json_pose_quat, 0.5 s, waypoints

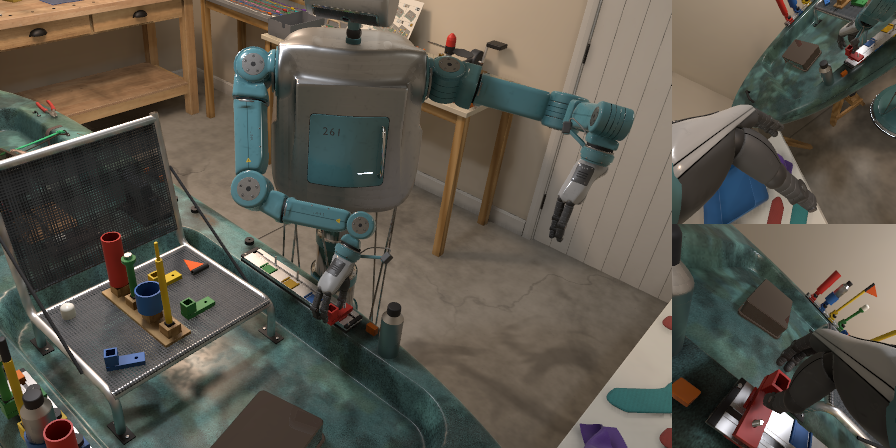R 398 -32 39, 2 -1 -100, 72 -69 2, 45, tips 15 16 125, 24 76 126, 7 77 126. L 431 460 355, -23 20 -95, -73 61 31, 96, tips 15 12 123, 21 -106 124, 4 -106 125. Base. Camera 1553 -128 1066, -83 7 -55, 4 100 6
{"right": {"position": [0.398, -0.032, 0.039], "rotation": [0.009, 0.920, 0.391, 0.006], "gripper": 0.045, "thumb": [0.015, 0.016, 0.125], "index": [0.024, 0.076, 0.126], "middle": [0.007, 0.077, 0.126]}, "left": {"position": [0.431, 0.460, 0.355], "rotation": [0.064, 0.417, -0.896, -0.140], "gripper": 0.096, "thumb": [0.015, 0.012, 0.123], "index": [0.021, -0.106, 0.124], "middle": [0.004, -0.106, 0.125]}, "base": [0.000, 0.000, 0.000]}

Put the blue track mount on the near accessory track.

{"right": {"position": [0.400, -0.039, 0.089], "rotation": [0.008, 0.901, 0.433, 0.007]}, "left": {"rotation": [0.064, 0.420, -0.894, -0.140]}, "base": [0.000, 0.001, 0.000]}
